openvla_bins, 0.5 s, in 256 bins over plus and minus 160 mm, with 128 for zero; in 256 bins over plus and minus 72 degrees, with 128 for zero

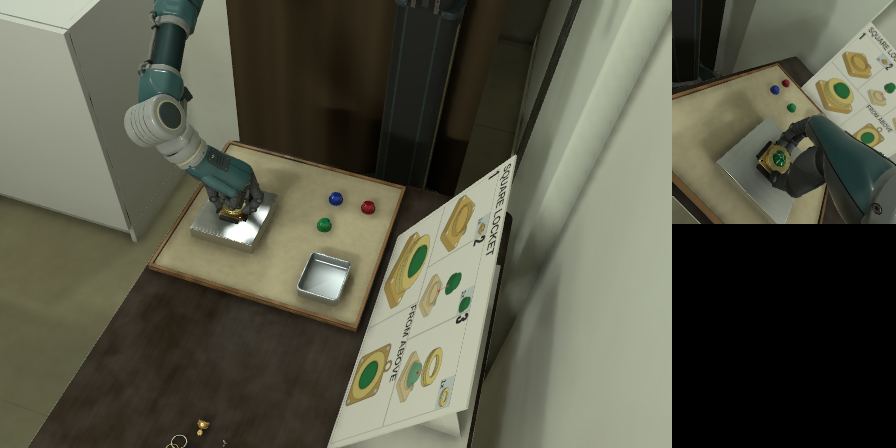R -185 -38 1123, -5 64 77, 100 8 0, 35, tips 14 22 124, 24 72 126, 6 71 125, -10 43 56, -22 41 51. Base. Camera 901, 4 -64 -77

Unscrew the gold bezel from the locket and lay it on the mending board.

128 128 127 131 90 81 53 128 126 128 129 130 128 128 129 128 128 128 128 128 128 128 128 128 128
